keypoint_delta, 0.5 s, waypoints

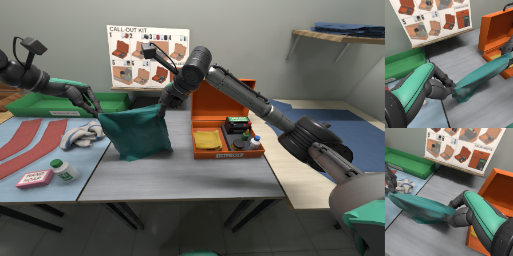R -99 260 366, -46 87 -17, -11 14 98, 0, tips 14 39 125, 25 48 125, 7 51 126, -11 43 56, -22 42 51. L -307 261 359, 47 87 -15, -5 -15 -99, 0, tips 13 -38 125, 24 -47 124, 6 -50 125, -10 -43 56, -22 -42 51. Base. Head -16 33. Camera 1278, 3 66 75, 100 -4 0

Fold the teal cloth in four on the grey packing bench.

R500559578499504524501500524t502517494i498493497m498491495r500500500l500500500 L501558577499506526497502526t504480493i497508497m500508496r500500500l501501501 B500500500 E500500
